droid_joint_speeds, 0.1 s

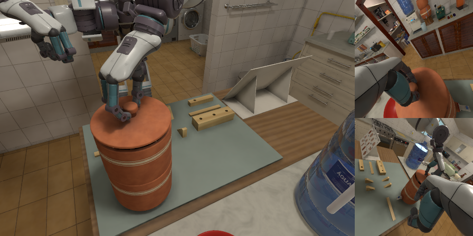R joints 111 70 -55 118 100 -80 5, 599 -280 400, 0 0 -100, 71 70 0, 11, tips 24 36 133, 26 80 135, 8 54 92. L joints 148 12 -123 72 -45 44 169, 848 -118 372, 1 2 -100, -58 82 1, 26, tips 22 -37 153, 30 -82 154, 5 -84 154. Torso joints 462. Base. Camera 1247 -149 656, -71 28 -64, 35 94 2

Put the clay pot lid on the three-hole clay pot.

[0.00, 0.00, 0.00, 0.00, 0.00, 0.00, 0.00, 0.91, 0.000, 0.000, 0.000, 0.000, 0.000, 0.000, 0.000, 0.000, 0.000, -0.01, 0.00, -0.01, 0.02, -0.01, -0.03, 0.01, 0.91, 0.000, 0.000, 0.000, 0.000, 0.000, 0.000, 0.000, 0.000, 0.000, 0.000, 0.000, 0.000, 0.00]
